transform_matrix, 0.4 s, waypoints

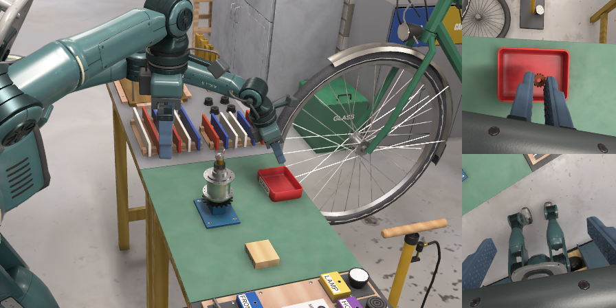R 402 -109 416, 0 0 -100, 0 -100 0, 110. L 689 329 108, 42 5 -91, 10 -100 0, 14. Base. Camera 430 -971 904, 8 85 -52, 100 -6 7
right matrix: 1.000 -0.003 0.000 0.402 -0.003 -1.000 0.001 -0.109 0.000 -0.001 -1.000 0.416; gripper: 0.110
left matrix: 0.901 0.099 0.422 0.689 0.088 -0.995 0.046 0.329 0.425 -0.004 -0.905 0.108; gripper: 0.014
base: 0.000 0.000 0.000

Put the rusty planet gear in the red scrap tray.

left matrix: 0.899 0.099 0.426 0.691 0.086 -0.995 0.048 0.331 0.429 -0.006 -0.903 0.065; gripper: 0.007
